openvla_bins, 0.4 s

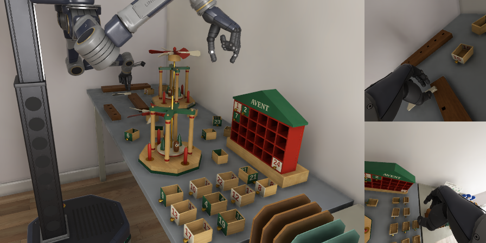R 118 -182 814, -4 93 37, 100 6 -6, 22, tips 15 21 124, 15 73 126, 7 43 74, -10 40 66, -21 39 59. L -357 -222 1888, 0 93 37, 37 35 -86, 17, tips 15 -31 125, 24 -63 126, 6 -63 126, -10 -40 66, -22 -39 59. Base. Camera 568, 4 -93 -37

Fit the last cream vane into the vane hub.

128 128 128 128 128 128 60 128 128 128 128 128 128 128 128 128 128 128 128 128 128 128 128 131 129 128 127 129 45 128 128 128 128 128 128 128 128 128 128 128 128 128 128 128 128 128 128
